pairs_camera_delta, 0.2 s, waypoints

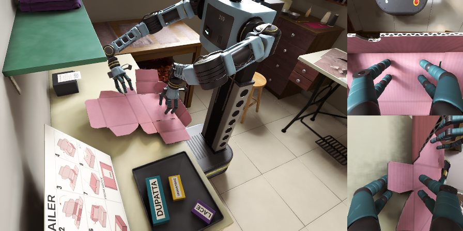R -260 -137 1067, 40 90 14, 51 -9 -86, 55, tips 19 -36 131, 19 36 131, -19 36 131, -19 -36 131. L -38 -44 1033, -27 74 62, 42 67 -61, 56, tips 19 36 131, 19 -36 131, -19 -37 131, -19 36 131. Base. Camera 1517, 7 -70 -71

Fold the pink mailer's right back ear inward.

R: position x=+3 y=+5 z=-22 rotation rx=+6.6 ry=-3.1 rz=+4.8 grip=+1 thumb thumb_x=+0 thumb_y=+0 thumb_z=+0 index index_x=+0 index_y=+0 index_z=+0 middle middle_x=+0 middle_y=+0 middle_z=+0 ring ring_x=+0 ring_y=+0 ring_z=+0 | L: position x=-1 y=+5 z=+3 rotation rx=+1.0 ry=+1.9 rz=-1.8 grip=-1 thumb thumb_x=+0 thumb_y=+0 thumb_z=+1 index index_x=+0 index_y=-1 index_z=+0 middle middle_x=+0 middle_y=+2 middle_z=+0 ring ring_x=+0 ring_y=+0 ring_z=+1 | base forward=+0 left=+0 turn_left=+0.0
